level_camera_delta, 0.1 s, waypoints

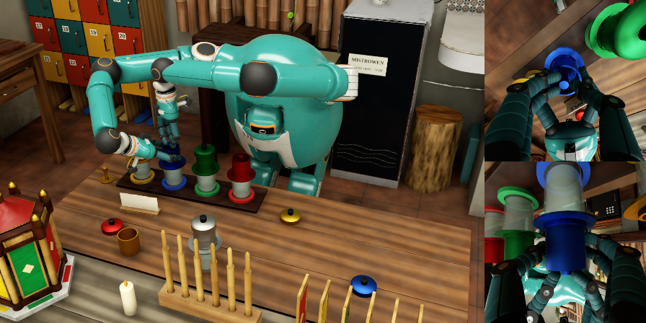R -240 836 1350, 63 54 56, -67 0 74, 48, tips 0 -33 145, 12 33 146, -12 31 146. L -236 793 1352, -1 100 0, 53 1 -85, 12, tips 0 15 145, 12 -14 146, -12 -14 147. Base. Camera 1723, -1 54 84, 100 2 0

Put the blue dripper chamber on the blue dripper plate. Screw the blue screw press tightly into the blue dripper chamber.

R500500500500500500486t500529490i500474493m500476494 L499504497499500499490t500494499i500505500m500503500 B500500500
